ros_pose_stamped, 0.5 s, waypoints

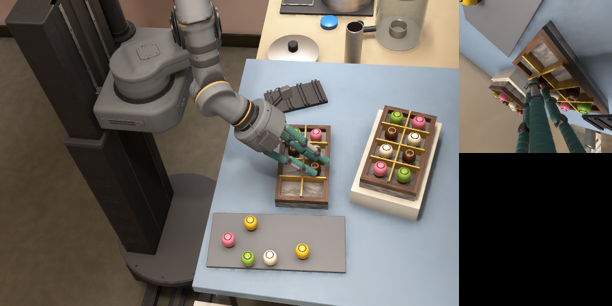R 495 -155 914, 69 3 -72, -72 -2 -69, 31. Base. Camera 571 -888 1947, -21 57 -80, 97 19 -12
pose: {position: {x: 0.4951, y: -0.1552, z: 0.9142}, orientation: {x: -0.668, y: 0.645, z: -0.257, w: 0.268}}
gripper: {position: 0.0311}
base: {forward: 0.0000, left: 0.0000, turn_left: 0.000}

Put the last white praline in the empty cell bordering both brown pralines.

pose: {position: {x: 0.4822, y: -0.1913, z: 0.9414}, orientation: {x: -0.650, y: 0.663, z: -0.264, w: 0.260}}
gripper: {position: 0.0373}
base: {forward: 0.0000, left: 0.0001, turn_left: 0.000}
